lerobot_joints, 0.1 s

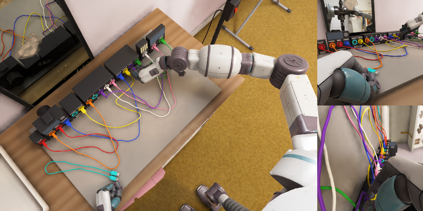R joints 71 53 -62 96 85 -25 -85, 825 -209 65, 79 5 -61, -4 100 3, 0, tips 22 46 153, 25 72 155, 9 56 79. L joints 2 15 19 126 64 -64 -14, 483 238 -6, 15 -55 -82, -94 18 -29, 0, tips 46 -81 125, 29 -56 79, 8 -50 80. Torso joints 478. Base. Camera 374 84 1095, 22 -22 -95, -70 -71 0
{"right_j1.pos": 71.1, "right_j2.pos": 53.3, "right_j3.pos": -62.1, "right_j4.pos": 95.9, "right_j5.pos": 84.8, "right_j6.pos": -25.0, "right_j7.pos": -85.5, "right_grip.pos": 0, "right_thumb_x.pos": 21.9, "right_thumb_y.pos": 46.3, "right_thumb_z.pos": 152.8, "right_index_x.pos": 24.5, "right_index_y.pos": 71.9, "right_index_z.pos": 154.8, "right_middle_x.pos": 8.6, "right_middle_y.pos": 55.8, "right_middle_z.pos": 78.8, "left_j1.pos": 1.9, "left_j2.pos": 14.5, "left_j3.pos": 18.5, "left_j4.pos": 126.4, "left_j5.pos": 64.2, "left_j6.pos": -64.4, "left_j7.pos": -13.8, "left_grip.pos": 0, "left_thumb_x.pos": 46.3, "left_thumb_y.pos": -80.7, "left_thumb_z.pos": 125.2, "left_index_x.pos": 28.7, "left_index_y.pos": -55.7, "left_index_z.pos": 79.4, "left_middle_x.pos": 7.5, "left_middle_y.pos": -50.1, "left_middle_z.pos": 79.8, "t1.pos": 478.2, "forward.pos": 0.0, "left.pos": 0.0, "turn_left.pos": 0.0}

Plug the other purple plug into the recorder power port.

{"right_j1.pos": 71.4, "right_j2.pos": 52.4, "right_j3.pos": -61.9, "right_j4.pos": 94.5, "right_j5.pos": 86.1, "right_j6.pos": -25.4, "right_j7.pos": -87.3, "right_grip.pos": 0, "right_thumb_x.pos": 24.0, "right_thumb_y.pos": 63.2, "right_thumb_z.pos": 147.1, "right_index_x.pos": 27.1, "right_index_y.pos": 55.2, "right_index_z.pos": 149.0, "right_middle_x.pos": 8.6, "right_middle_y.pos": 55.8, "right_middle_z.pos": 78.9, "left_j1.pos": 2.1, "left_j2.pos": 14.2, "left_j3.pos": 18.3, "left_j4.pos": 124.9, "left_j5.pos": 64.8, "left_j6.pos": -63.8, "left_j7.pos": -14.9, "left_grip.pos": 0, "left_thumb_x.pos": 41.2, "left_thumb_y.pos": -82.4, "left_thumb_z.pos": 124.9, "left_index_x.pos": 28.8, "left_index_y.pos": -55.4, "left_index_z.pos": 80.1, "left_middle_x.pos": 7.4, "left_middle_y.pos": -49.8, "left_middle_z.pos": 81.7, "t1.pos": 477.6, "forward.pos": 0.0, "left.pos": 0.0, "turn_left.pos": 0.0}
